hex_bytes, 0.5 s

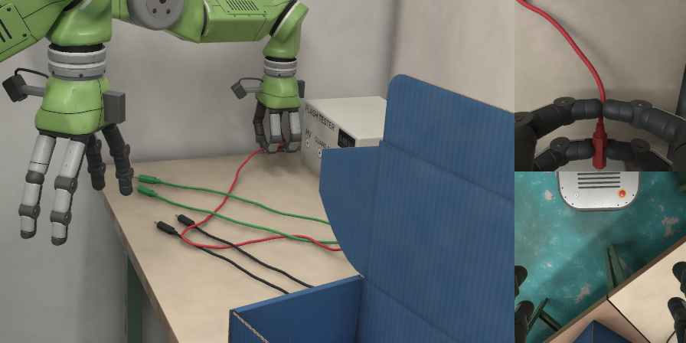R -177 383 879, 0 100 0, 33 0 94, 126, tips 18 -74 147, 18 74 147, -18 74 147, -18 -74 147. L 60 534 1514, 0 100 1, -34 -1 94, 0, tips 18 8 131, 18 -6 131, -18 -11 129, -18 11 129. Base. Camera 571, 2 36 93, 100 -5 0

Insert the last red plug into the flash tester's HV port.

8008008008008008000008008008008008008008008008008008008007128068028197F681BFFF800800800800800800800800800800800800800800800
